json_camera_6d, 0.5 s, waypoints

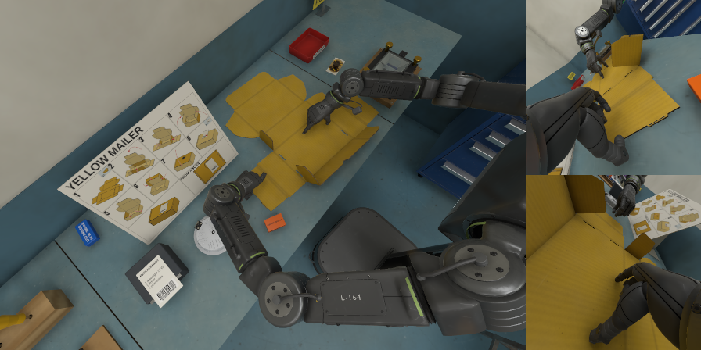R 196 -176 919, 2 38 93, -92 38 -14, 60, tips 13 -11 102, 13 87 104, 5 37 63, -8 34 55, -18 32 50. L -21 43 826, 16 23 96, -62 78 -8, 29, tips 12 -11 91, 13 -68 91, 5 -37 62, -8 -34 56, -18 -33 50. Base. Camera 800, -3 -38 -93
{"right": {"position": [0.196, -0.176, 0.919], "rotation": [0.403, 0.845, -0.350, -0.915, 0.379, -0.137], "gripper": 0.060, "thumb": [0.013, -0.011, 0.102], "index": [0.013, 0.087, 0.104], "middle": [0.005, 0.037, 0.063], "ring": [-0.008, 0.034, 0.055], "little": [-0.018, 0.032, 0.050]}, "left": {"position": [-0.021, 0.043, 0.826], "rotation": [0.769, 0.583, -0.262, -0.620, 0.780, -0.083], "gripper": 0.029, "thumb": [0.012, -0.011, 0.091], "index": [0.013, -0.068, 0.091], "middle": [0.005, -0.037, 0.062], "ring": [-0.008, -0.034, 0.056], "little": [-0.018, -0.033, 0.050]}, "base": [0.000, 0.000, 0.000]}

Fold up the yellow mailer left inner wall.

{"right": {"position": [0.199, -0.170, 0.930], "rotation": [0.403, 0.841, -0.361, -0.915, 0.382, -0.131], "gripper": 0.046, "thumb": [0.016, -0.006, 0.104], "index": [0.015, 0.075, 0.107], "middle": [0.005, 0.036, 0.063], "ring": [-0.008, 0.034, 0.055], "little": [-0.017, 0.032, 0.050]}, "left": {"position": [-0.015, 0.045, 0.847], "rotation": [0.770, 0.583, -0.261, -0.619, 0.781, -0.081], "gripper": 0.029, "thumb": [0.012, -0.011, 0.091], "index": [0.013, -0.068, 0.091], "middle": [0.005, -0.037, 0.062], "ring": [-0.008, -0.034, 0.056], "little": [-0.018, -0.033, 0.050]}, "base": [0.000, 0.000, 0.000]}
